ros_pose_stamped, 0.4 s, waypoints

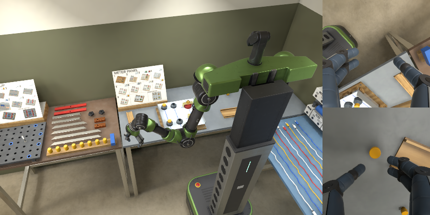R 409 -483 85, 0 1 -100, -38 93 1, 40, tips 0 -29 145, 12 28 146, -12 28 146. L 152 635 201, 0 0 -100, 67 74 0, 64, tips 0 41 145, 12 -40 146, -12 -40 146. Base. Camera -859 701 1423, 71 -18 -68, -25 -97 -2
right_pose: {position: {x: 0.4088, y: -0.4835, z: 0.0847}, orientation: {x: -0.192, y: 0.981, z: 0.007, w: 0.002}}
right_gripper: {position: 0.0400}
right_thumb: {thumb_x: 0.0000, thumb_y: -0.0290, thumb_z: 0.1451}
right_index: {index_x: 0.0115, index_y: 0.0281, index_z: 0.1464}
right_middle: {middle_x: -0.0115, middle_y: 0.0282, middle_z: 0.1460}
left_pose: {position: {x: 0.1520, y: 0.6345, z: 0.2009}, orientation: {x: -0.360, y: -0.933, z: 0.001, w: 0.001}}
left_gripper: {position: 0.0637}
left_thumb: {thumb_x: 0.0000, thumb_y: 0.0410, thumb_z: 0.1452}
left_index: {index_x: 0.0115, index_y: -0.0399, index_z: 0.1465}
left_middle: {middle_x: -0.0115, middle_y: -0.0399, middle_z: 0.1464}
base: {forward: 0.0000, left: 0.0000, turn_left: 0.000}

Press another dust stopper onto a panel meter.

right_pose: {position: {x: 0.4061, y: -0.4886, z: 0.0824}, orientation: {x: -0.184, y: 0.983, z: 0.003, w: 0.001}}
right_gripper: {position: 0.0395}
right_thumb: {thumb_x: 0.0000, thumb_y: -0.0285, thumb_z: 0.1450}
right_index: {index_x: 0.0115, index_y: 0.0279, index_z: 0.1463}
left_pose: {position: {x: 0.1522, y: 0.6353, z: 0.2004}, orientation: {x: -0.360, y: -0.933, z: 0.001, w: 0.001}}
left_gripper: {position: 0.0640}
left_thumb: {thumb_x: 0.0000, thumb_y: 0.0412, thumb_z: 0.1452}
left_index: {index_x: 0.0115, index_y: -0.0397, index_z: 0.1465}
left_middle: {middle_x: -0.0115, middle_y: -0.0397, middle_z: 0.1464}
base: {forward: -0.0003, left: 0.0000, turn_left: 0.000}
